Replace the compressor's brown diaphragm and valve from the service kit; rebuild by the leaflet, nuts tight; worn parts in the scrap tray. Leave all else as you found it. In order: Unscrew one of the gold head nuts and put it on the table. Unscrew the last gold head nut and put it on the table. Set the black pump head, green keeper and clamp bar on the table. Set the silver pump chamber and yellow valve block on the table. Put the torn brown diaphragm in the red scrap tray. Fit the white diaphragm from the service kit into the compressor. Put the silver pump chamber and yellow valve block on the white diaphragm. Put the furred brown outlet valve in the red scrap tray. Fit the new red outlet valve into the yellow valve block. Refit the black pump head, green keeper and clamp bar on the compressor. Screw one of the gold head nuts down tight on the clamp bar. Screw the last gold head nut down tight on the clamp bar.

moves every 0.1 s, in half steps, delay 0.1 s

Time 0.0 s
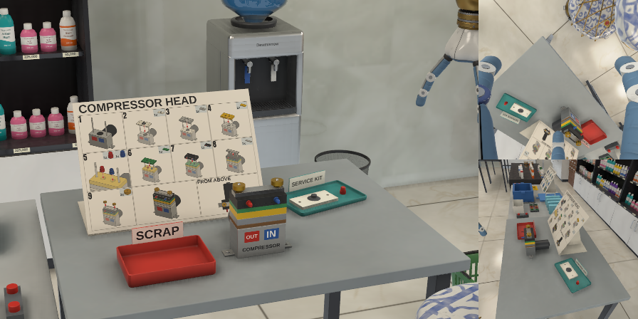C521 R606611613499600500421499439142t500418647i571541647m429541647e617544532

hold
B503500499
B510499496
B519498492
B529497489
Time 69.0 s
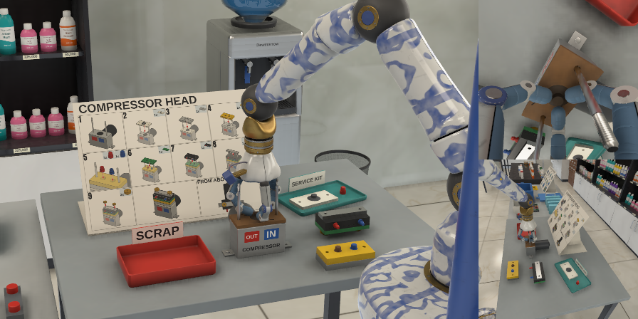C521 R510679633500600500471500596017t500484632i514508633m485509633e561564595

Ri495497500m504497500
Rt500504500i495497500m504498500
Rt500499500i500500499m505498500
Rt500501499i497499498m502499498
Rt500504497i493496495m506497495
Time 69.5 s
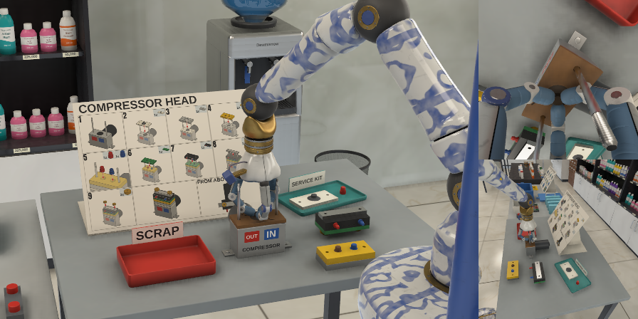C521 R510679633500600500471500596010t500486633i511506633m489506633e561564595

Rt500506496i491495494m507496494
Rt500505497
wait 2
R500484500
R500466500
R502436499
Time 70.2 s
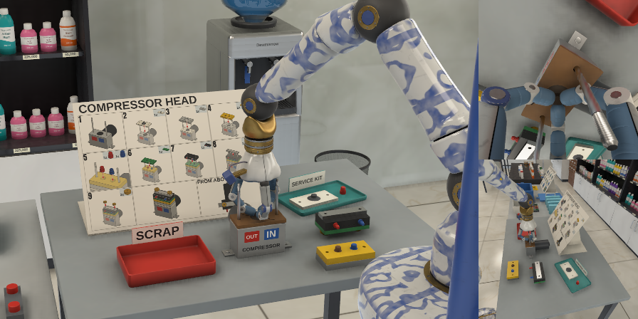C521 R510677633500600500471500596008t500487632i510506633m490506632e562563594

R502414499
R502400501t500505497i492495494m507496495
R500398500t500506496i491494493m508496494
R500400500t500507495i490494492m509495493
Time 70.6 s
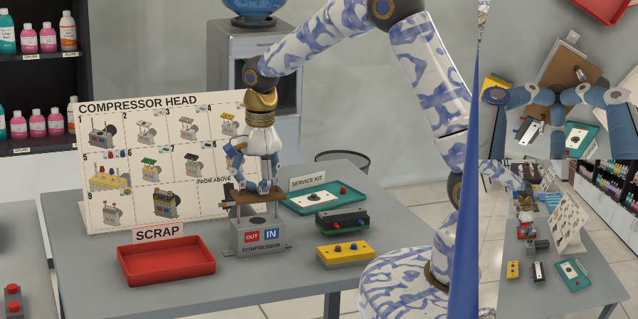C521 R510662632499600500470500596008t500487632i510505633m490505632e567558590

R494412498
R476438491
R453466482501500498500
R423494471
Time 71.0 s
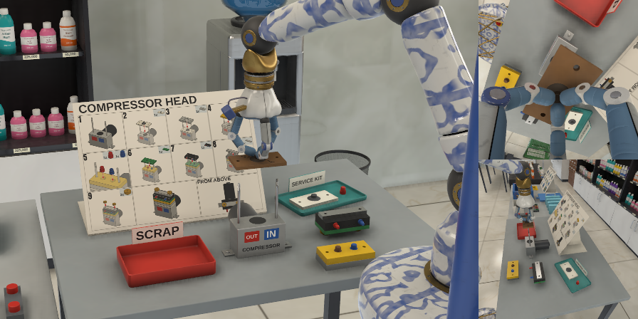C521 R509644632499600500470500596008t500487632i510505632m490505632e571555585

R401516462500498500500
R389546458
R387572458500498500500
R391592459
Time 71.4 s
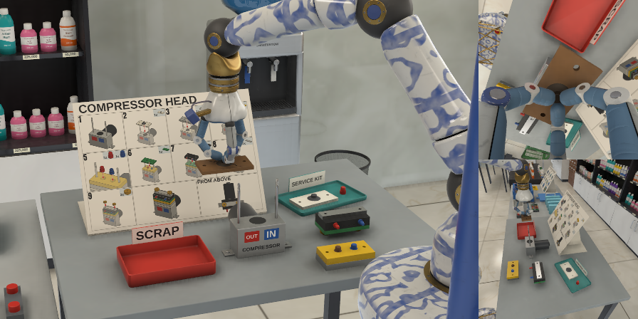C521 R490646625500600500469500595008t500487632i510505632m490505632e559562587

R403602462501498502500
R431602473
R459596484
R481574494
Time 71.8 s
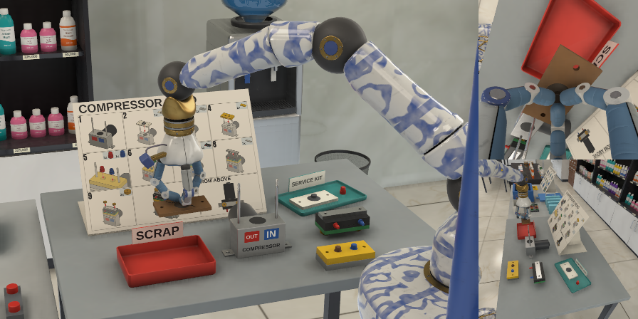C521 R470666617501600500468500595008t500487632i510505632m490505632e541578589

R494550498
R500524500
Rt500506496i492494494m507496495
Rt500505497i493495495m505497496
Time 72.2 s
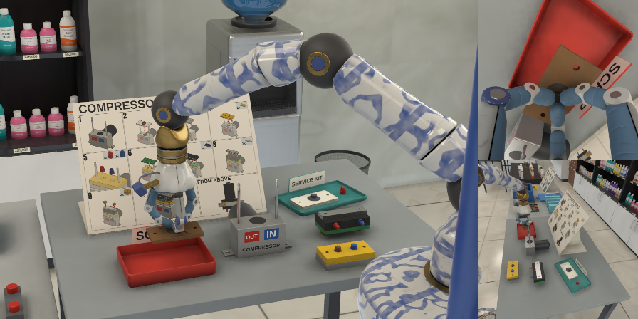C521 R468678616500600500468500595008t500487632i510505632m490505632e538583589

R501498502
hold
hold
R497510497
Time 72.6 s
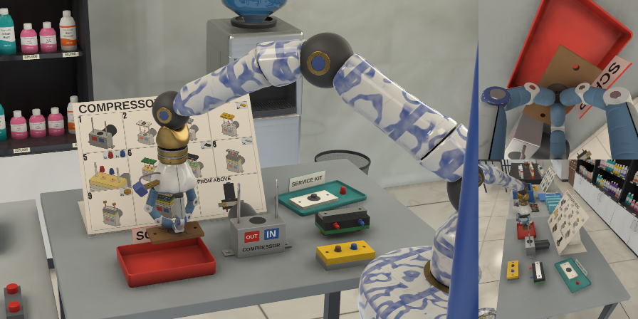C521 R468678616500600500468500595008t500487632i510505633m490505632e538583589

R495524496
R494544498
R496556501
R500556500500498500500
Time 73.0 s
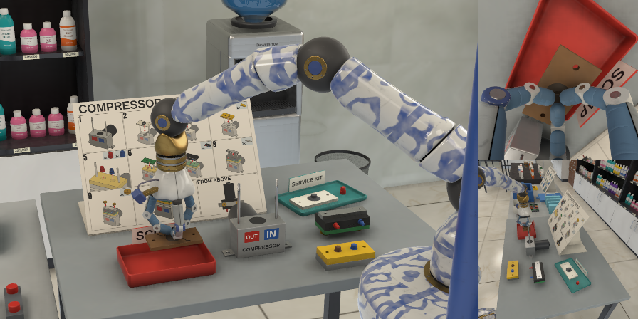C521 R467683616500600500468500595008t500487632i510505633m490505632e536586590

R500546500t500506496i493494494m506496496
R500532500i492494493m507496495
R500520500t500505497i494495495m505497497
R500508500
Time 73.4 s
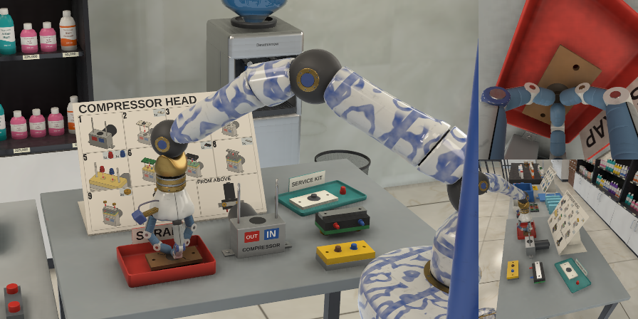C521 R467694616500600500468500595008t500487632i510505633m490505632e533591591

hold
Rm505497496
hold
R502500501t500504497i495496496m504498497
Rt500501499i498499499m501499499
Rt500499500i501500500m499500500
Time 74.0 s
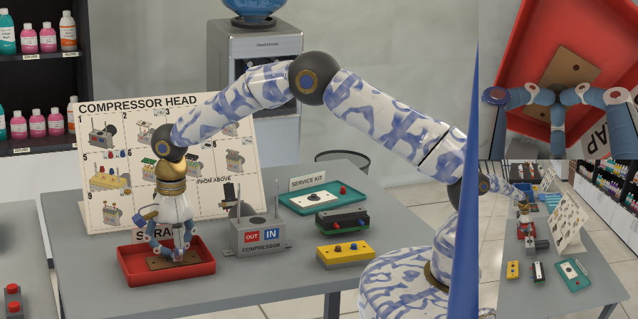C521 R467694616500600500468500595008t500487632i510505633m490505632e533591591

R500500500t500498500i501501500m499501500
Rt500497500i502501500m498501500
Rt500497500i503502500m497502500
Rt500493500i508505500m493504500
Rt500495500m494504500
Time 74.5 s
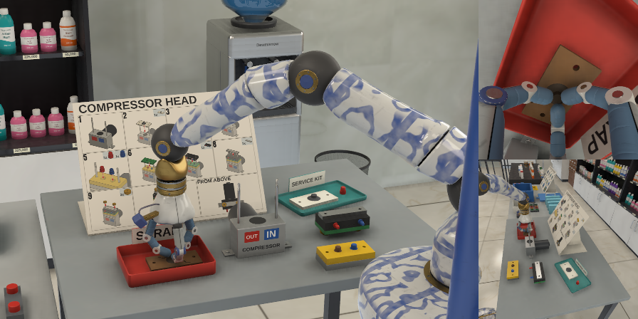C521 R467694616500600500468500595015t500483632i513507633m487507632e533591591

hold
hold
R500498500t500500501
R500486500
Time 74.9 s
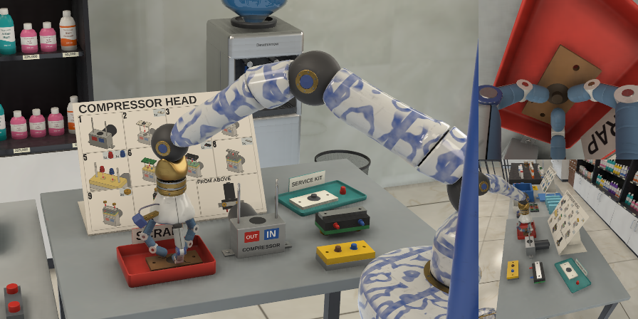C521 R467694616500600500468500595025t500479632i518510633m482510632e533591591

R500468500
R501440498
R502418501
R507406506
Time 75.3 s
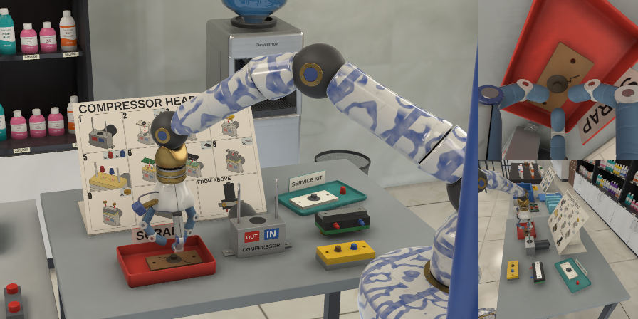C521 R467685616500600500468500595026t500479633i519511633m482510632e535588590

R517402513e534456504
R539400530498498499500
R560400549498496499500
R577408565499494498500
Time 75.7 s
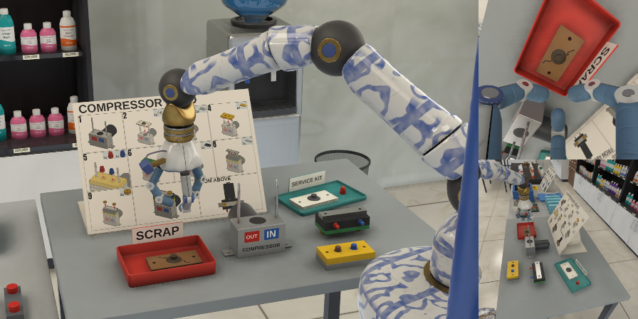C521 R472665620499600500467500594026t500479633i519511633m482510632e542578590

R586422574501494498500
R589450579501494498500
R589474581499494498500
R587492580499494498500
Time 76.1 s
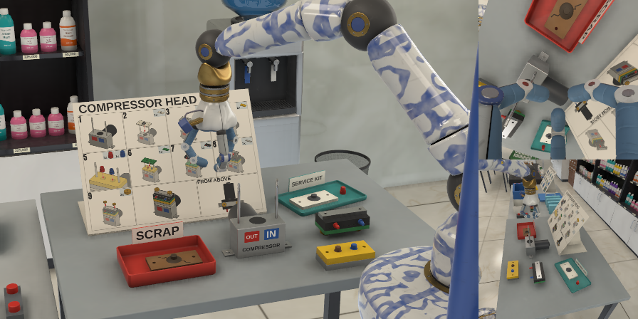C521 R492651638499600500462500592026t500479633i519511633m482510632e558566595

R587500580501494498500
R587506580501494498500
R584518582501494498500
R582544583500494500500
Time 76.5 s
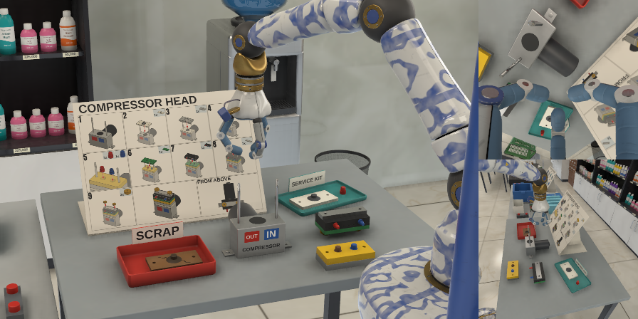C521 R508651652500600500458500591026t500479633i519511633m482510632e564565599

R581568585500494500500
R581588585500494500500
R579596584501492498500
R579594586501492498500
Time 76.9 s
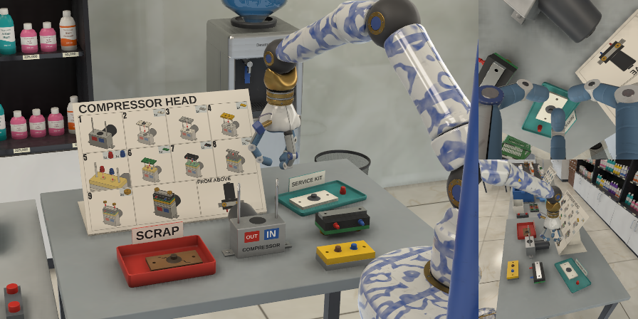C521 R526669672500600499453501588026t500479633i519511633m482510632e570573613

R579582586502494501500
R575558583502494501500
R569532575
R550514557502496501500
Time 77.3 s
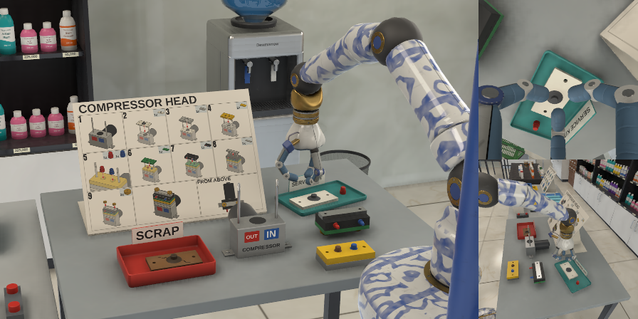C521 R540681688500600499450501586026t500479633i519511633m482510632e574582622

R533504537
R513498519
hold
R500500500
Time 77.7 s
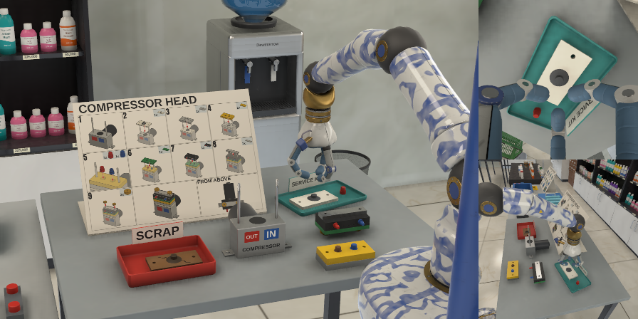C521 R546683695500600500449500586026t500479633i519511633m482510632e578588627

hold
R500502500
R498512501
R498526501
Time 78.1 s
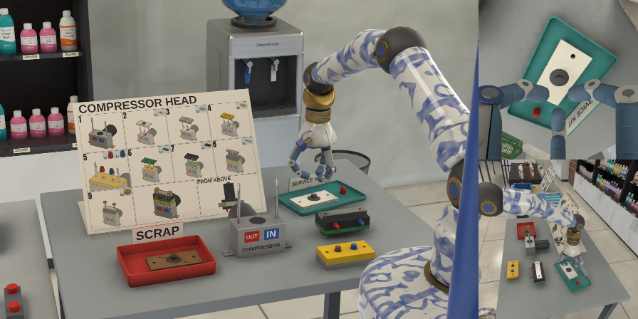C521 R546683695500600500449500586026t500479633i519511633m482510632e578588627

R499544502
R500556500
R500548500
R500532500
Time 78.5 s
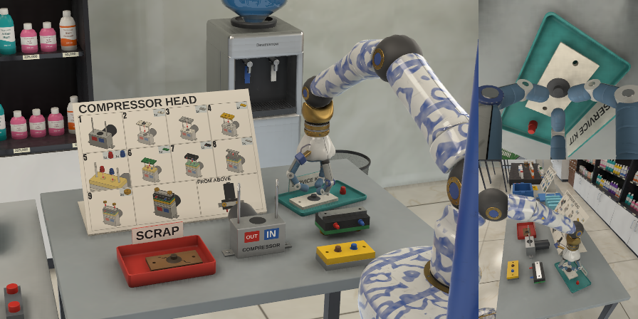C521 R546693695500600500449500586026t500479633i519511633m482510632e577592629

R500514500
hold
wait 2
Rt500505500i495498500m504498501
hold
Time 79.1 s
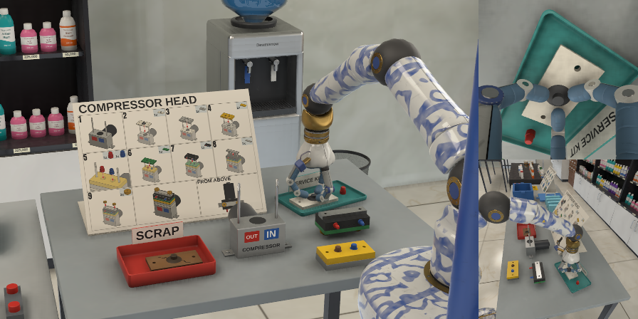C521 R546696695500600500449500586026t500479633i519511633m482510632e576594630

Rt500505500i495497500m504498500
Rt500498500i500499500
Rt500502498i496497497m505497497
Rt500504497i494496496m507496496
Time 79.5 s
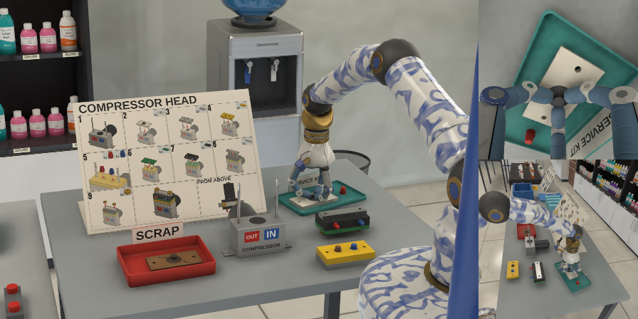C521 R546695695500600500449500586016t500484633i514508633m486508633e576594630

Rt500506497i493496496m506496496
Rt500505498m505497497
Ri494497497m505497497
Rt500505498m506497496
Ri493496495m507496495
Rt500506497i492496495m508496495
Ri491495494m509496494
